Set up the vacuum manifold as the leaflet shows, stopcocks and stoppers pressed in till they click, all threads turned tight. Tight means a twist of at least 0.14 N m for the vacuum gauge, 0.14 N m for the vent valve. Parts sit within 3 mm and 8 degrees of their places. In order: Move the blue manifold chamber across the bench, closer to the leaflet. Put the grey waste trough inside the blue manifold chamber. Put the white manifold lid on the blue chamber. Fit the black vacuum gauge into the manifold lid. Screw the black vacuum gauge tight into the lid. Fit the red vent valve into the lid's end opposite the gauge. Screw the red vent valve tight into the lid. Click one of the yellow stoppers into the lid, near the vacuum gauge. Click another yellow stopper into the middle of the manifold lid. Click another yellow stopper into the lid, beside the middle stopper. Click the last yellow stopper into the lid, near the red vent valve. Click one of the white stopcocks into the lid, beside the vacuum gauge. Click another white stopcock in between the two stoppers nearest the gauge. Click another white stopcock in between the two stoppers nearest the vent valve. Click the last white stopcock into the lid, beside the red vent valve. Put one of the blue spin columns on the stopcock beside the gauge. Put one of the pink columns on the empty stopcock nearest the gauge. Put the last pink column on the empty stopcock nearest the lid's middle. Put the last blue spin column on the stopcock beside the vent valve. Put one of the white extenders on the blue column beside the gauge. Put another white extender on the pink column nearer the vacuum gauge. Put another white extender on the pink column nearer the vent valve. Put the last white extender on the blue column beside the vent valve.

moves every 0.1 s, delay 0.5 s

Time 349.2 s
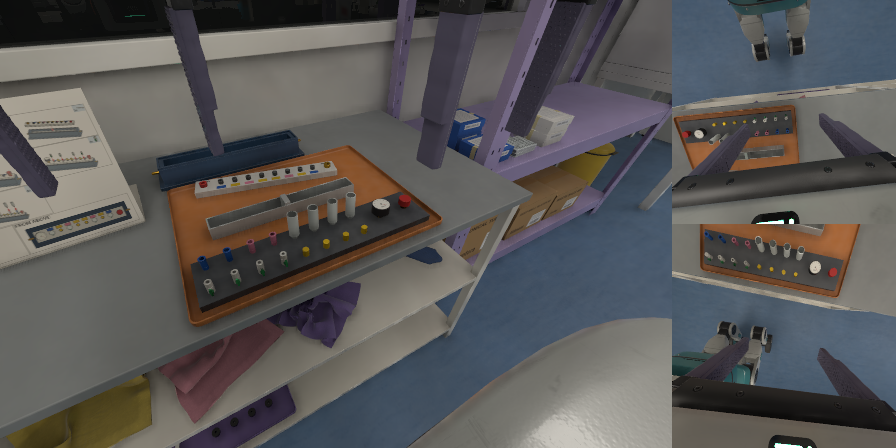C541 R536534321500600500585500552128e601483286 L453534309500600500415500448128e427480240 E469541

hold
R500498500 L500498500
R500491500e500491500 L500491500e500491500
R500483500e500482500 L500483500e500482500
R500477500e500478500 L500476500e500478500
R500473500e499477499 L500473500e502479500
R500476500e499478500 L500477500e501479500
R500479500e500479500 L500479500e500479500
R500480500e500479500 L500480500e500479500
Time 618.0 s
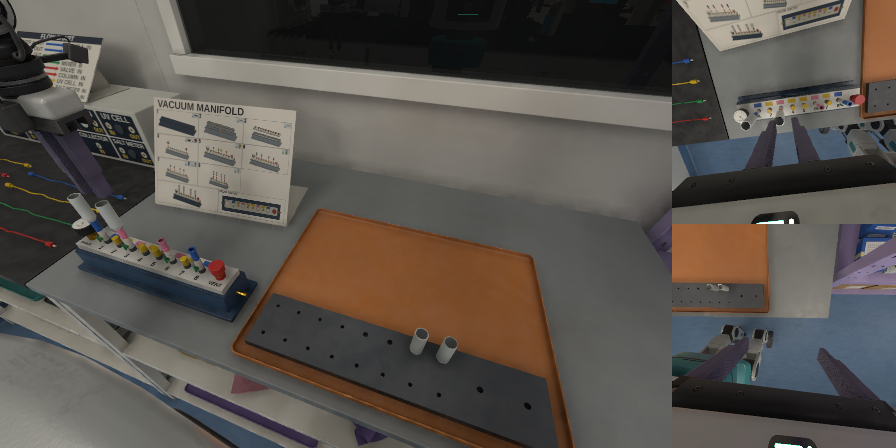C541 R597534247500600500590500455128e602482174 L393574353500600501595500469029e374534286 E527542

L552512482e510502517
Re501499499 L552512483e513500520
L552512483
L551511483
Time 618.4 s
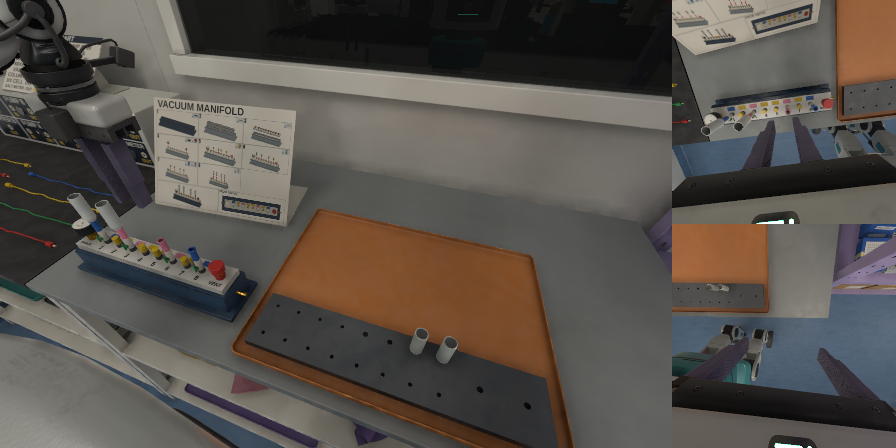C541 R597534247500600500590500455128e602482174 L415575347499600500595501469033e376535289 E527542

L551512482
L551512483
L551512483
L551511483e536504528
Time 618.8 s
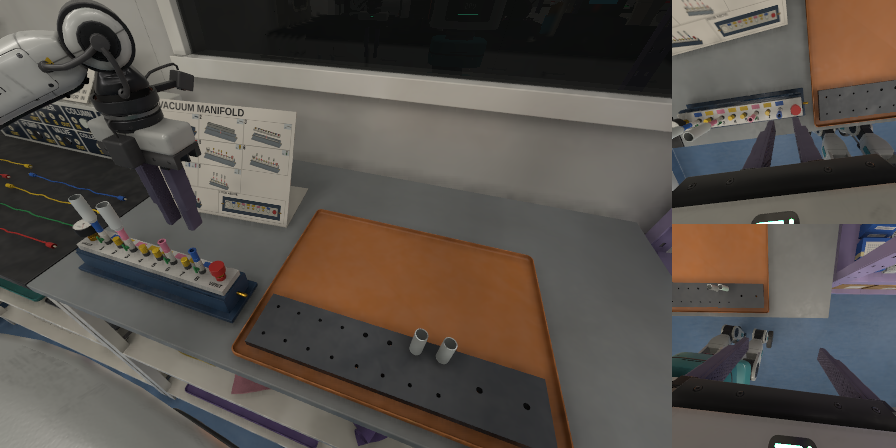C541 R597535247500600500590500455128e602482174 L437581339499600500595501469033e381536296 E527542

L551511483e539502526
L551511483
L551511483
L551511483
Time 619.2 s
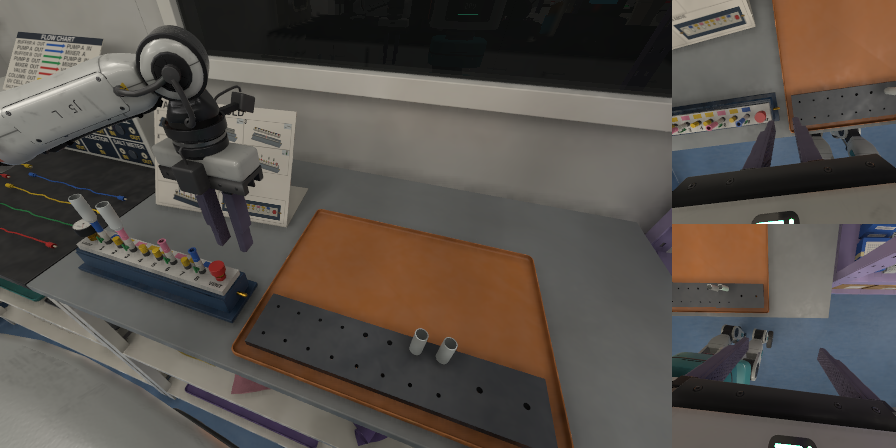C541 R597534247500600500590500455128e602482174 L460586332499600500595501469033e392538309 E527542

L551511484
L551511483
L551512483
L551512483
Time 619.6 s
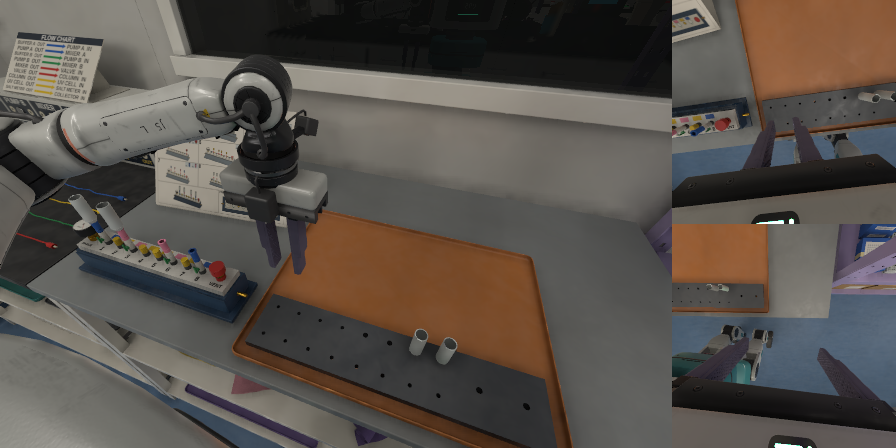C541 R597535247500600500590500455128e602482174 L482591325499600500595501469033e409540321 E527542

L550512483
L547514485
L542517487
L530518491
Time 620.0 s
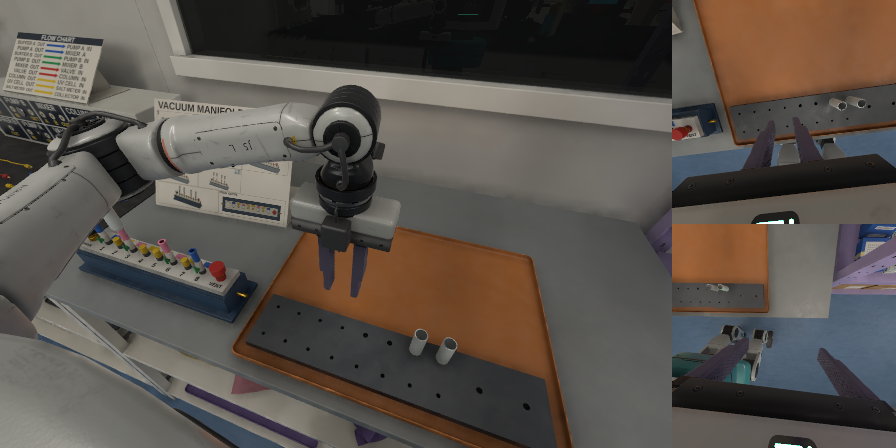C541 R597535247500600500590500455128e602482174 L504596318499600500595501469033e432543328 E527542

L516517495
L506512498
L502506500
hold
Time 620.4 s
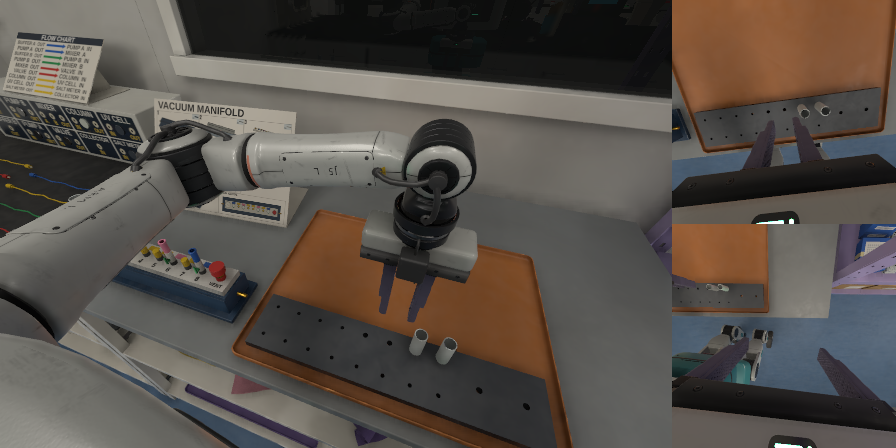C541 R597535247500600500590500455128e602482174 L526602311499600500595501469033e454546328 E527542

hold
hold
Re498504501 L500509500
L500518500
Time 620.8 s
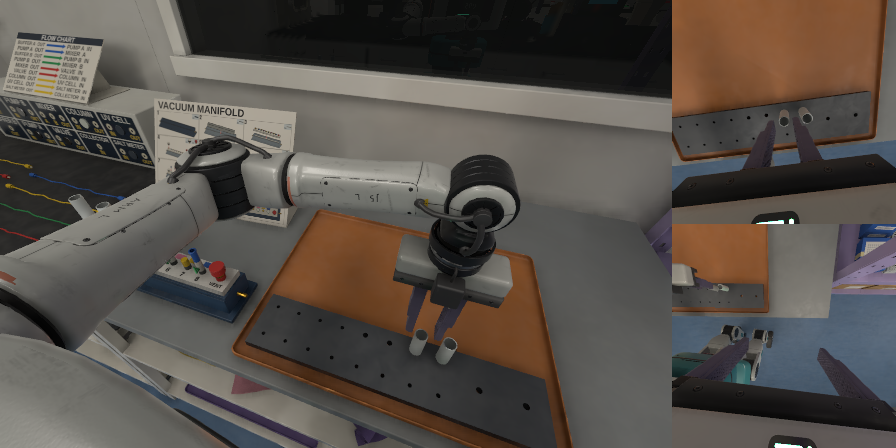C541 R597535247500600500590500455128e602482174 L535609308499600500595500469033e463549326 E527542

L499522500500501500500
L500522500
L500522500
L500517500
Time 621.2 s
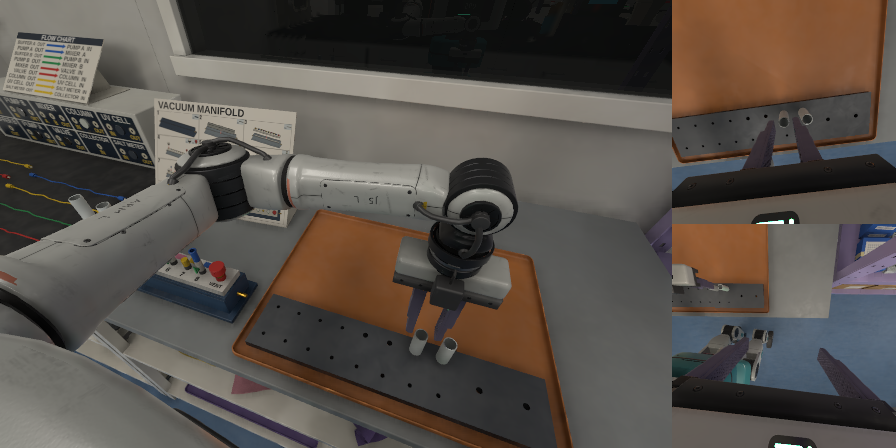C541 R597535247500600500590500455128e602482174 L535609308500600500595500469033e463549326 E527542

L500509500
L500503500
hold
L500500500500500500467
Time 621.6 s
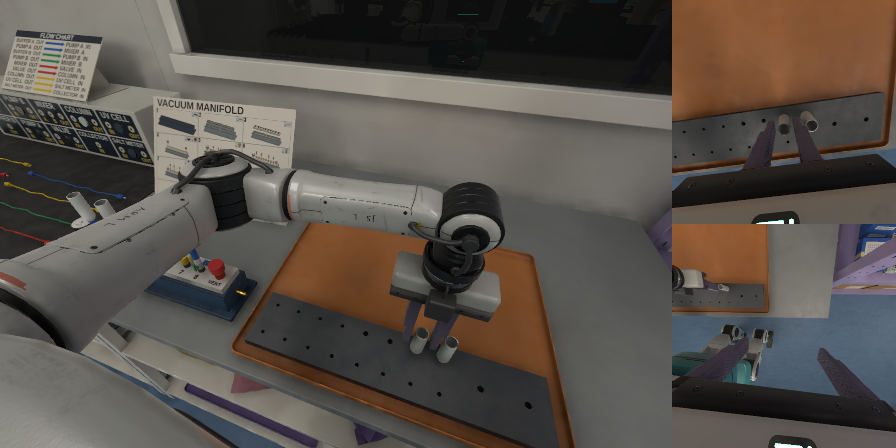C541 R597533247500600500590500455128e601482174 L535618308500600500595500468033e462553325 E527542

hold
hold
hold
hold
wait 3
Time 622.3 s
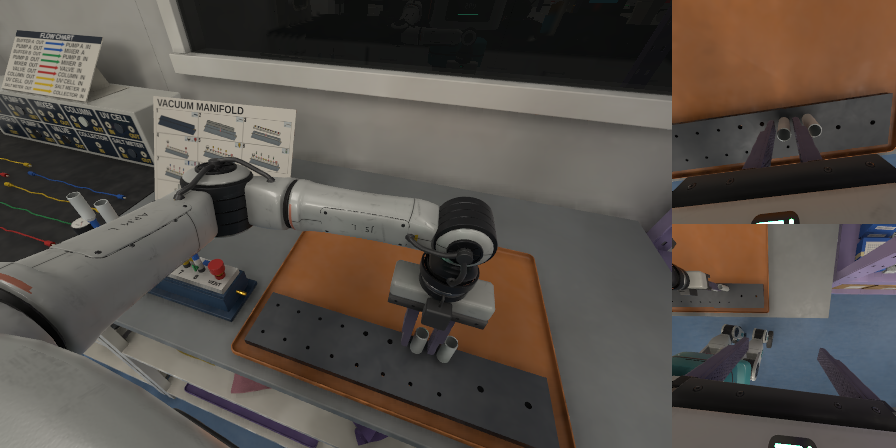C541 R597533247500600500590500455128e601482174 L535621308500600500595500468033e462555325 E527542

L500489500
L498477500
L487469504
L475467508
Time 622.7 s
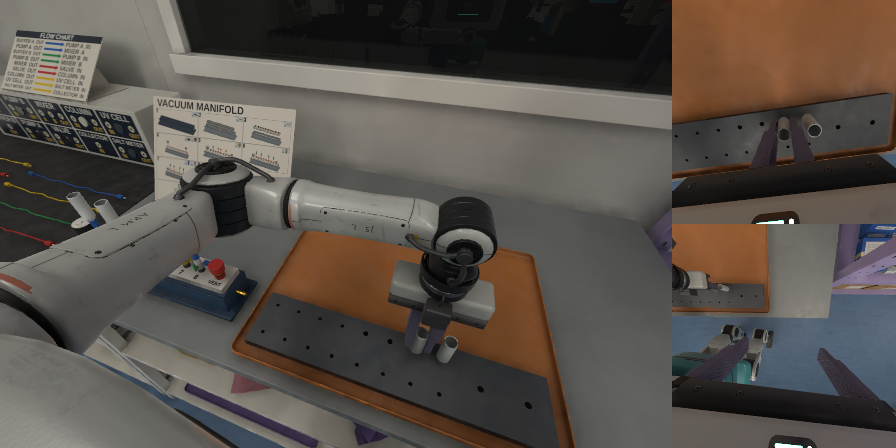C541 R597533247500600500590500455128e601482174 L535621308500600500595500468021e462555325 E527542

L463471512
L456477515
L452482516
L451485516
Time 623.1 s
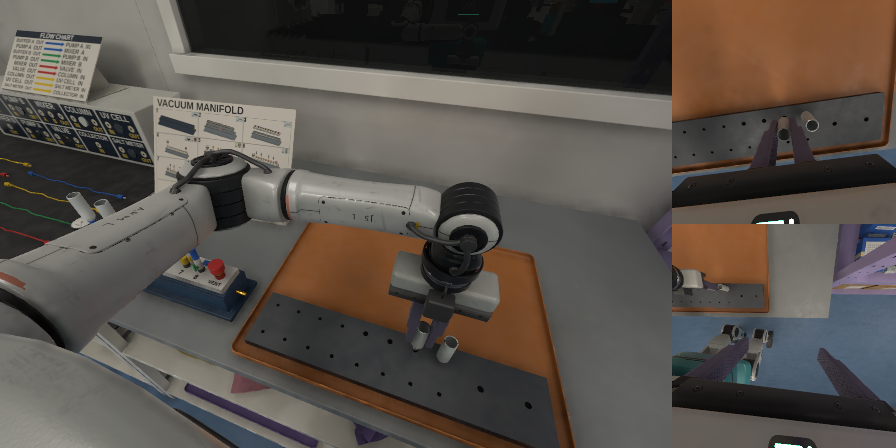C541 R597533247500600500590500455128e601482174 L534615308500600500595500468021e461553325 E527542

L450486516
L450486516
L451485516
L451485516500499501500
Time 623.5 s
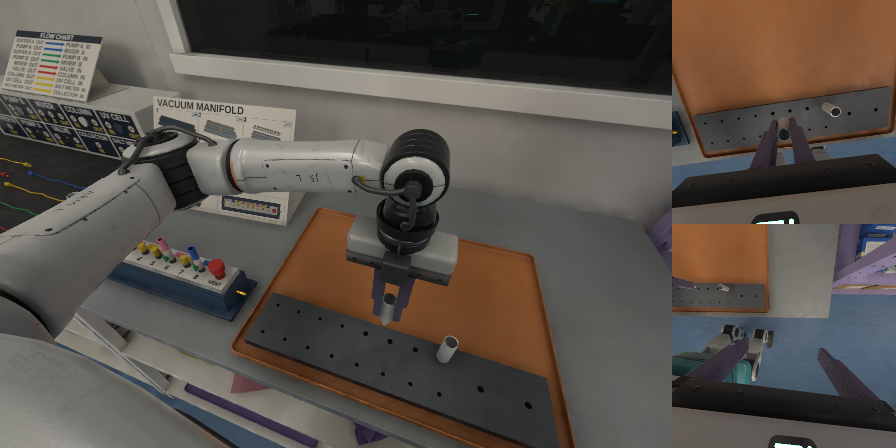C541 R597533247500600500590500455128e601482174 L517603314501600500595499468021e447547328 E527542

L451486516
L451486517
L451485517
L451485516
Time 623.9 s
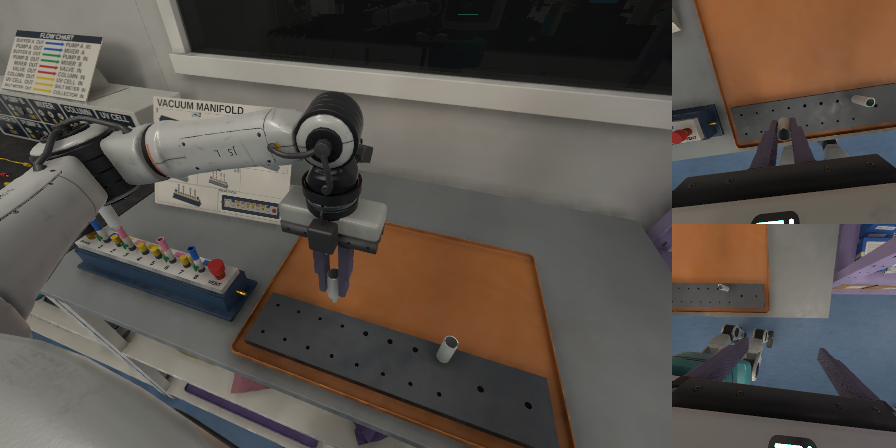C541 R597533247500600500590500455128e601482174 L496596320501600500595499468021e425544326 E527542

L451485516
L451486516
L451486517
L451485517
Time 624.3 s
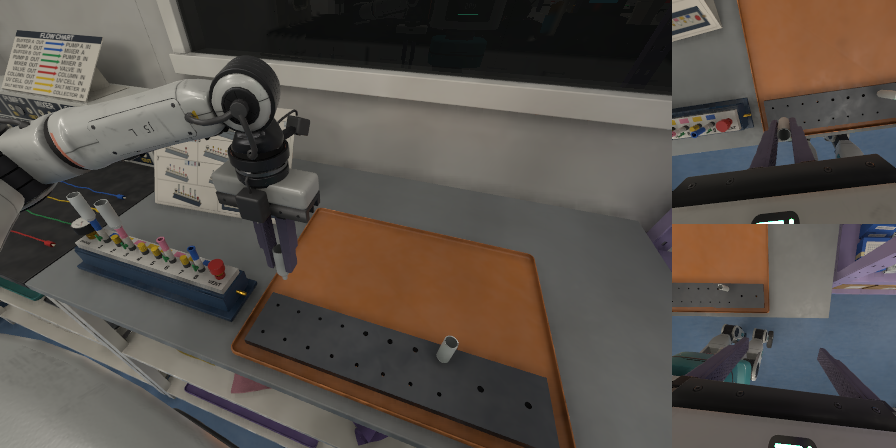C541 R597533247500600500590500455128e601482174 L474590327501600500595499468021e404541318 E527542

L451485516
L451486516
L450488516
L451492516
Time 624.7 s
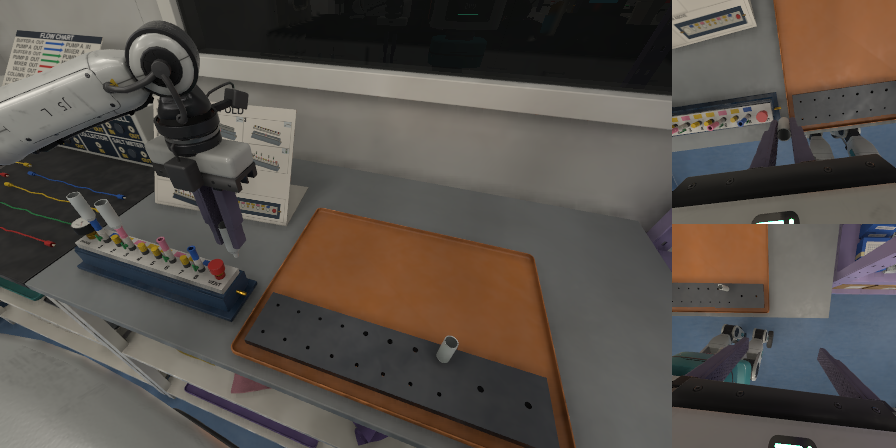C541 R597533247500600500590500455128e601482174 L453583334501600500595499468021e388538306 E527542

L458505514
L467518511
L482523506
L495520502
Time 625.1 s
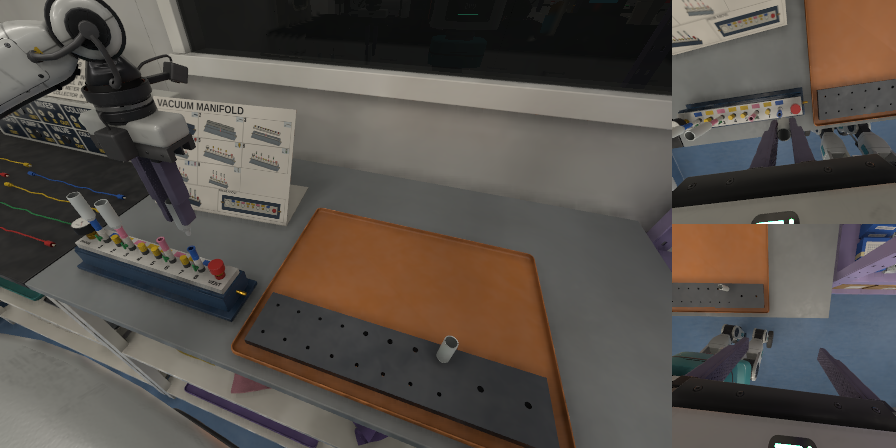C541 R597533247500600500590500455128e601482174 L431577341501600500595499469021e379536295 E527542

L500512500
hold
hold
L500500500
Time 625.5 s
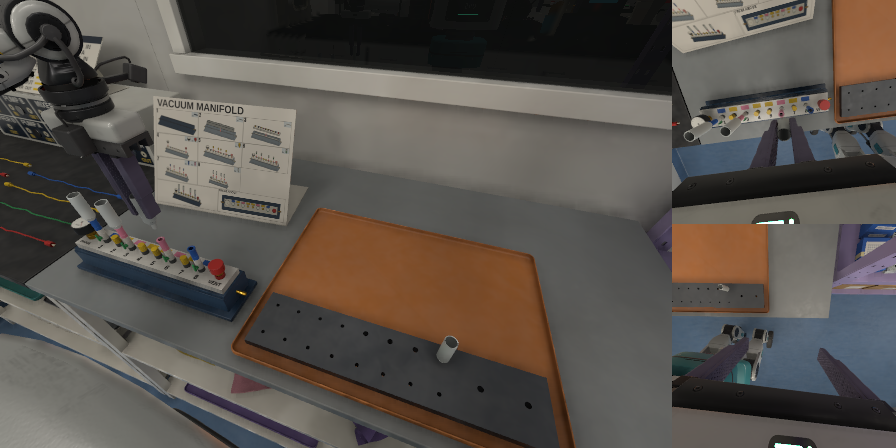C541 R597533247500600500590500455128e601482174 L414581346500600499595499469021e375535287 E527542

L500501500
L500504500
L500506500
L500508500
L500507500
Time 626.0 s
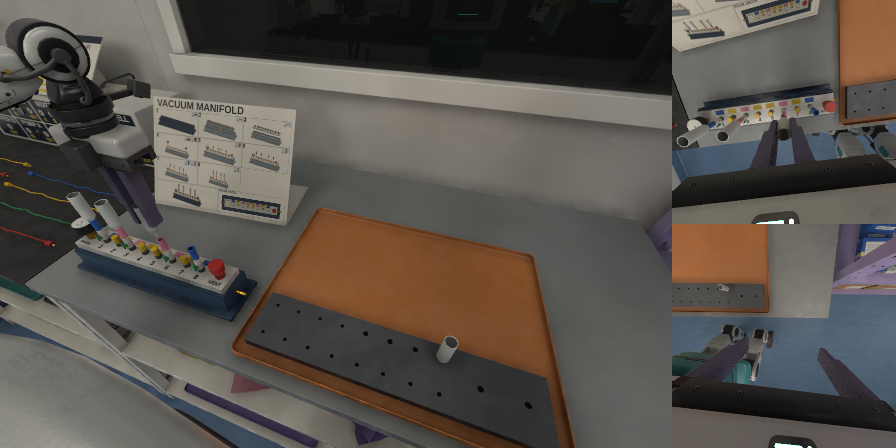C541 R597533247500600500590500455128e601482174 L414585346500600500595500469021e374534285 E527542

L500504500
hold
hold
hold
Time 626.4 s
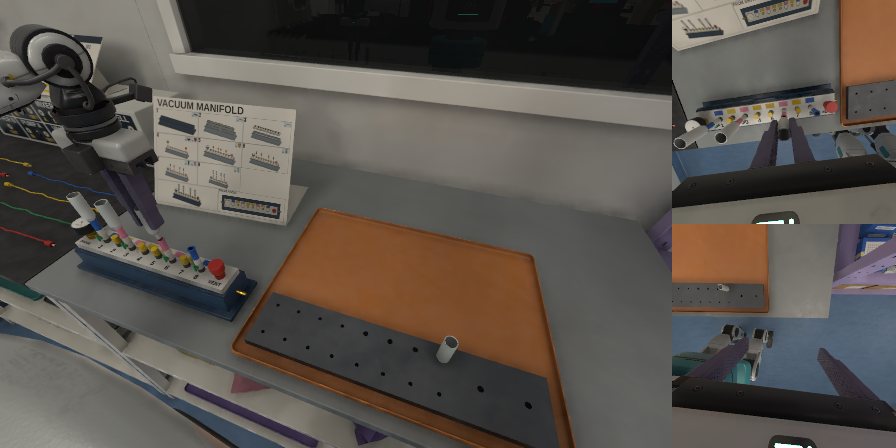C541 R597533247500600500590500455128e601482174 L414587346500600500595500469021e374534285 E527542

L500503500
L500506500
L500508500
L500507500
L500504500
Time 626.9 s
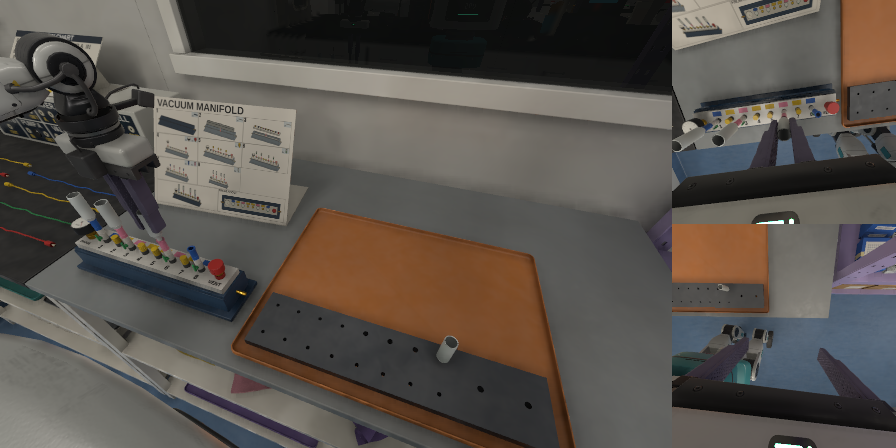C541 R597533247500600500590500455128e601482174 L414588346500600500595500469021e374534284 E527542

L500504500
hold
hold
L500502500
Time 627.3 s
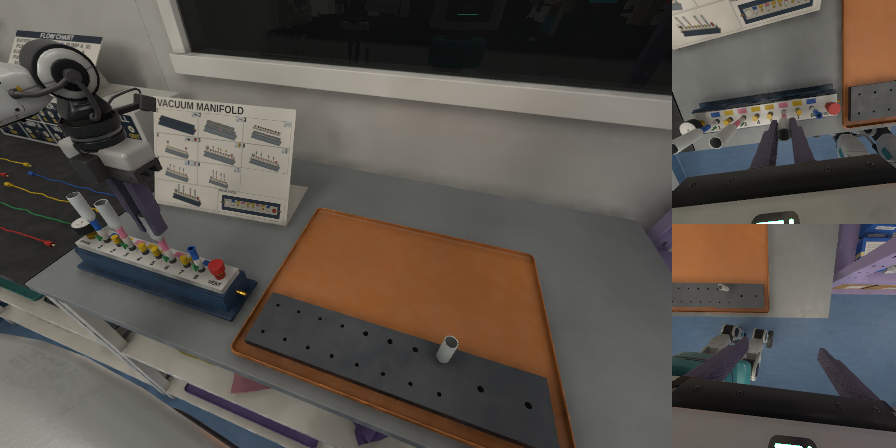C541 R597533247500600500590500455128e601482174 L414590346500600500595500469021e374534284 E527542

L500501500500500500510
L500500500500500500508
hold
hold
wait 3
